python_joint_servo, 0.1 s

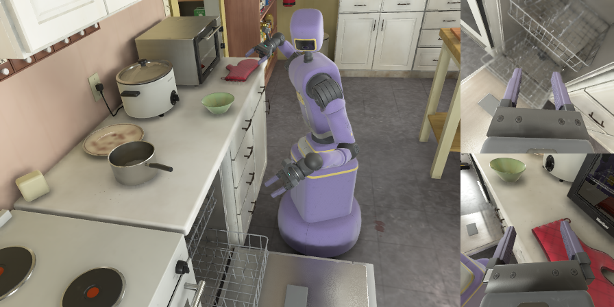R joints -30 41 98 137 128 -71 143, 252 -282 922, 83 49 -25, 55 -79 27, 68. L joints -8 14 41 122 53 -52 164, 362 353 668, 89 6 -44, 14 -97 17, 45. Torso joints 130. Camera 626 1285 1496, -11 -82 -56, -98 19 -8
right.servo_j([-0.516, 0.723, 1.711, 2.395, 2.231, -1.246, 2.501])
right.gripper.move(0.068)
left.servo_j([-0.131, 0.248, 0.719, 2.130, 0.918, -0.913, 2.862])
left.gripper.move(0.045)
torso.move(0.130)

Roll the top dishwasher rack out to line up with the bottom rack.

right.servo_j([-0.507, 0.696, 1.804, 2.362, 2.315, -1.335, 2.498])
left.servo_j([0.123, 0.221, 0.710, 1.983, 0.790, -1.086, 2.938])
